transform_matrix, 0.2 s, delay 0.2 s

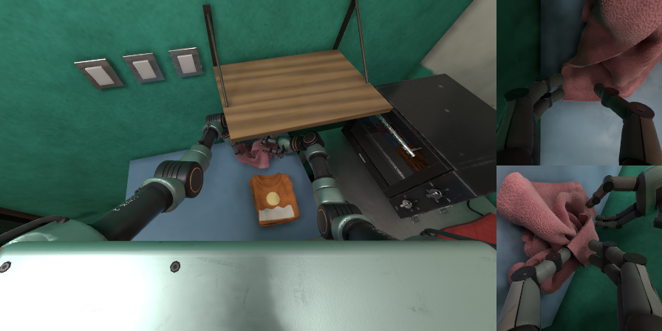R 618 -91 78, 37 71 -60, 29 53 80, 25, tips 0 -21 145, 12 20 147, -12 21 147. L 648 54 31, 17 -30 -94, -97 -24 -10, 41, tips 0 29 145, 12 -29 147, -12 -28 147. Base. Head 0 60. Camera 121 -1 755, 50 0 -87, 0 -100 0
right matrix: -0.883 0.287 0.370 0.618 0.469 0.529 0.707 -0.091 0.007 0.798 -0.602 0.078; gripper: 0.025; thumb: 0.000 -0.021 0.145; index: 0.012 0.020 0.147; middle: -0.012 0.021 0.147
left matrix: 0.198 -0.965 0.169 0.648 -0.923 -0.242 -0.299 0.054 0.330 -0.097 -0.939 0.031; gripper: 0.041; thumb: 0.000 0.029 0.145; index: 0.012 -0.029 0.147; middle: -0.012 -0.028 0.147
base: 0.000 0.000 0.000
head: -0.001 1.048

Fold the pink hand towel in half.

right matrix: -0.883 0.329 0.335 0.619 0.469 0.607 0.641 -0.089 0.008 0.723 -0.690 0.077; index: 0.012 0.021 0.146; middle: -0.012 0.020 0.146
left matrix: 0.198 -0.965 0.170 0.648 -0.923 -0.242 -0.300 0.054 0.330 -0.097 -0.939 0.031; thumb: 0.000 0.030 0.145; middle: -0.012 -0.029 0.147
head: -0.003 1.049
